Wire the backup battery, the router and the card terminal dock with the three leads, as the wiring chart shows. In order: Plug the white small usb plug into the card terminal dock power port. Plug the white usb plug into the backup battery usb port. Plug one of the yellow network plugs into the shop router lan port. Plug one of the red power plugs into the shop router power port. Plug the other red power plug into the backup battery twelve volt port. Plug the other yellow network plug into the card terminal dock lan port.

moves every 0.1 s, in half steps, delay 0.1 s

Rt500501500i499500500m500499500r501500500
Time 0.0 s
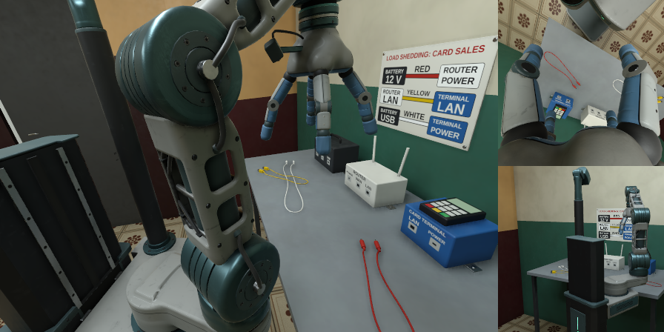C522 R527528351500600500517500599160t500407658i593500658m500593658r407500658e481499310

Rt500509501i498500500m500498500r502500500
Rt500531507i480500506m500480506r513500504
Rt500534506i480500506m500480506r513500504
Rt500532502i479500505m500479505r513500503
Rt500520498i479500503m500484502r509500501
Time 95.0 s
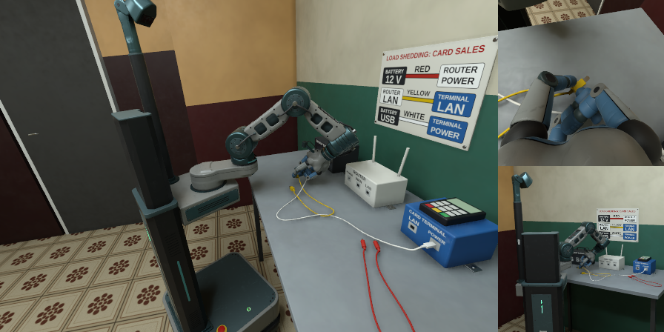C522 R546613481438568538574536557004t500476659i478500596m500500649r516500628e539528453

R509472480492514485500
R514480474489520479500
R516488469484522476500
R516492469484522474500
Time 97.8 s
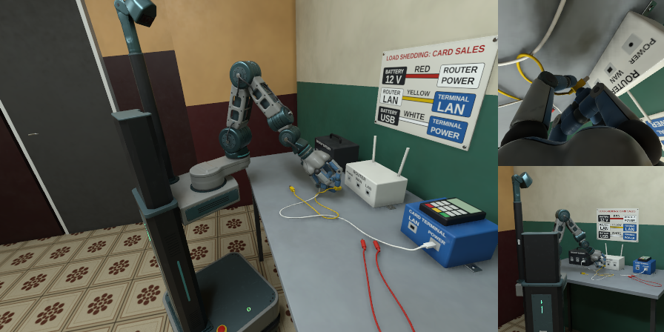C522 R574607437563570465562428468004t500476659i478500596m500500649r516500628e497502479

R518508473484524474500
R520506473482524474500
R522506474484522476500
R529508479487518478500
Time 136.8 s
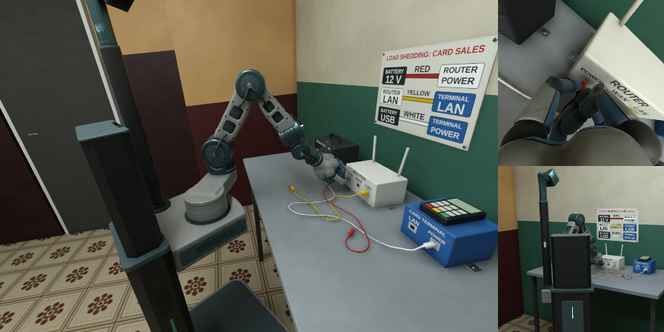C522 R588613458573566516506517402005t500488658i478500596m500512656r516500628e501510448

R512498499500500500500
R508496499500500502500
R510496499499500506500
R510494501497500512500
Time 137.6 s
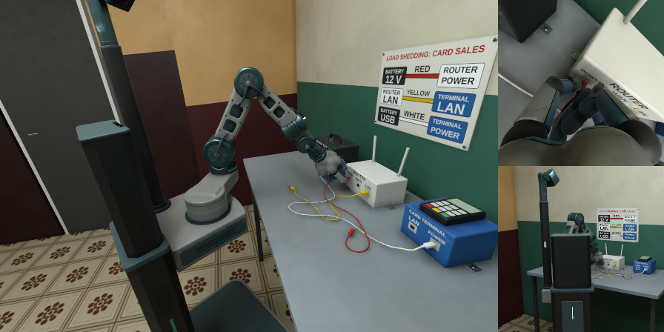C522 R588612459565574515504517401005t500488658i478500596m500512656r516500628e500508449

R508496499499500508500
hold
R506500501500500500500
hold
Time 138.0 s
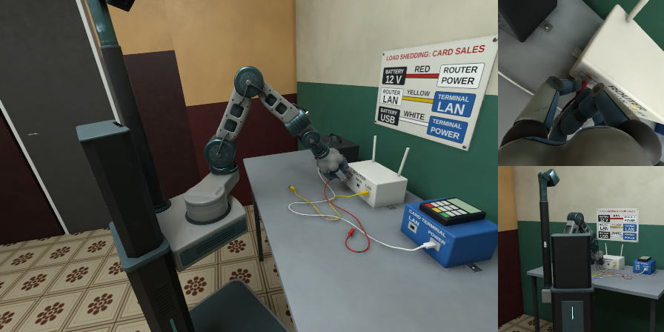C522 R588611459560579514503516401005t500488658i478500596m500512656r516500628e500508449

hold
R510500499
R512500499
R516500498
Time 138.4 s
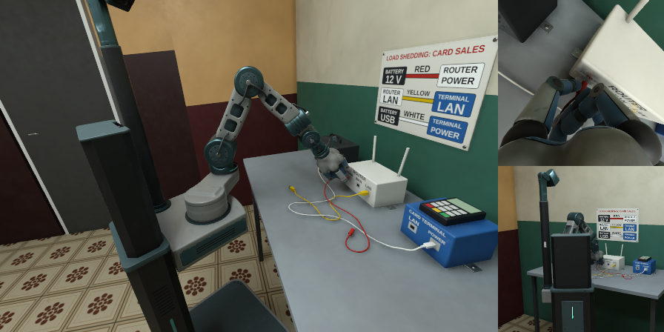C522 R588611459560579515503516401005t500488658i478500596m500512656r516500628e500508449

R518500498
R520500498
R522500498
hold
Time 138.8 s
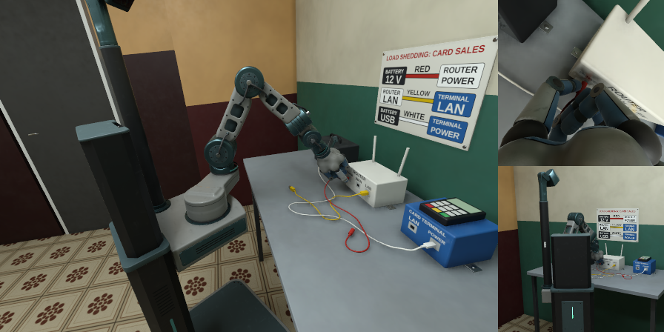C522 R588611459559579515503516401005t500488658i478500596m500512656r516500628e500508449

hold
hold
R516498498
hold
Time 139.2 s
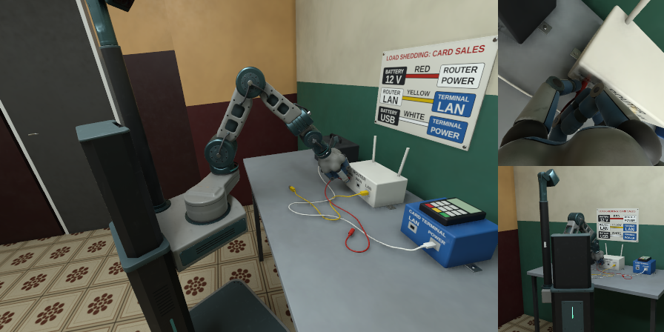C522 R589611459559579515503516401005t500488658i478500596m500512656r516500628e501508449

hold
R512498499
R508498499
R504498500
R500498500
R496498502
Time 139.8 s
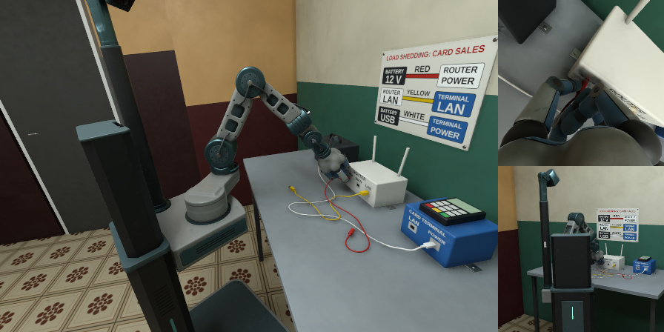C522 R589611459560579515503516401005t500488658i478500596m500512656r516500628e501508449

hold
hold
Rt500502497m500495496
Rt500489498m500508500
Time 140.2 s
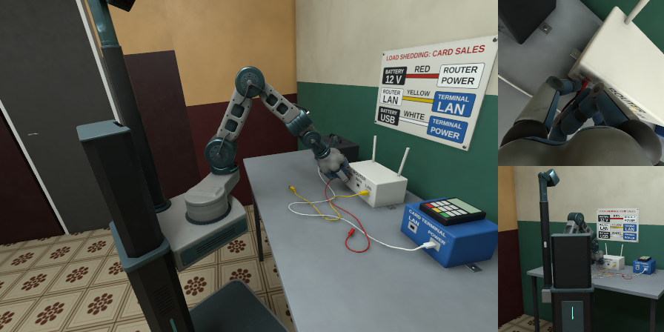C522 R589611459560578515503516401005t500488658i478500596m500512656r516500628e500508449

Rt500489498
Rt500489497m500508499
Rt500493501m500508499
Rt500499502m500506501
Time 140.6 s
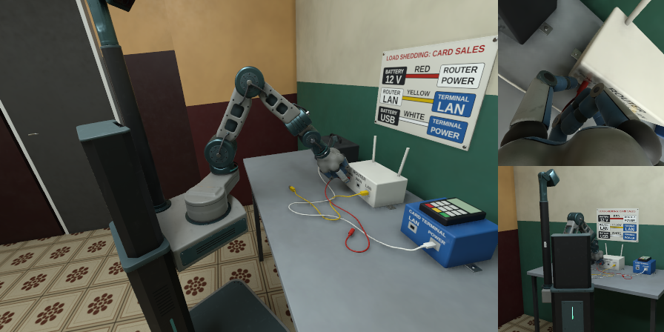C522 R589611459560578515503516401022t500478655i478500596m500519656r516500628e500508449

Rt500502503
Rt500503501m500501502
R500500498
hold
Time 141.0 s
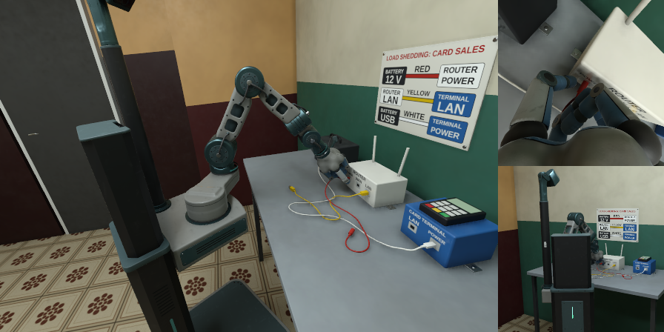C522 R589611459560578515503516401029t500477658i478500596m500525657r516500628e500508449

hold
hold
R496492500i499500501
R492480499
R482462498
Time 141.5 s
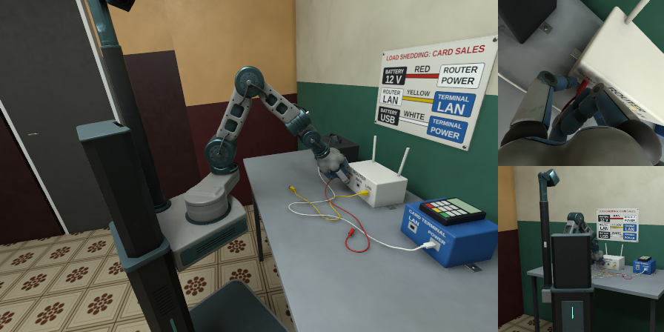C522 R588610459560578515503516401028t500477657i478500596m500524657r516500628e499507449

R473448495
R466442482498494504500
R464448462499488510500
R470472431498476520500
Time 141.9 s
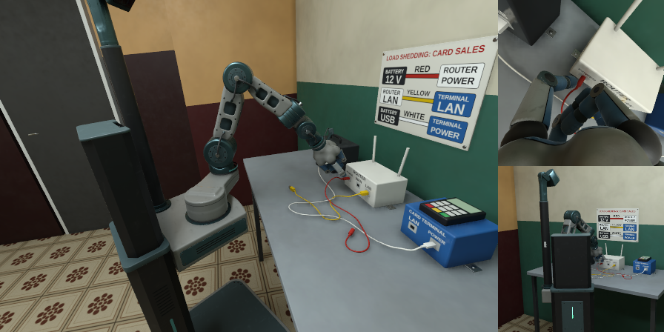C522 R583601457560579515505516401028t500477657i478500596m500524657r516500628e489503449

R477498402497464526500
R486514385497456530500
R487520379497454532500
R487524377496452535500
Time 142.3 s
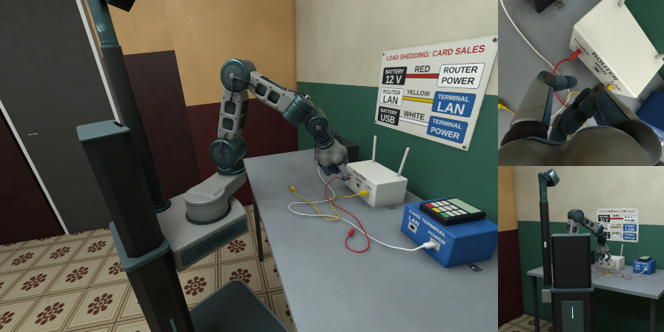C522 R577598440541588525524515404028t500477657i478500596m500524657r516500628e494502440

R487526377496452535500
R487524379496454535500
R487524379496454535500
R487526381495454533500
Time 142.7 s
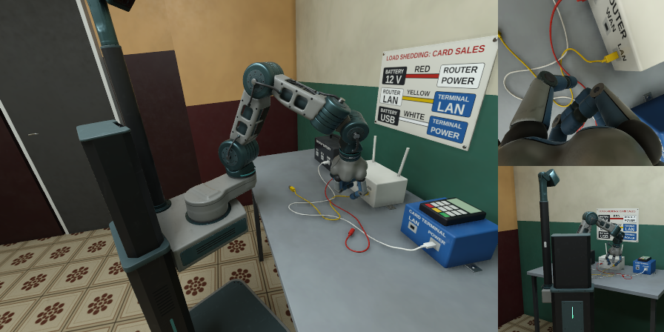C522 R574603414510595530550521416028t500477657i478500596m500524657r516500628e512507421

R488526385497456532500e575558428
R490520403497462528500
R492516428496470521500
R496510462497484512500
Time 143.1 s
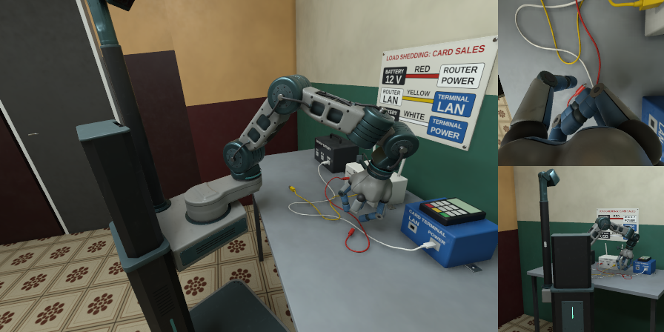C522 R570608391480594526568533434028t500477657i478500596m500524657r516500628e527518406

R499504486
hold
hold
hold
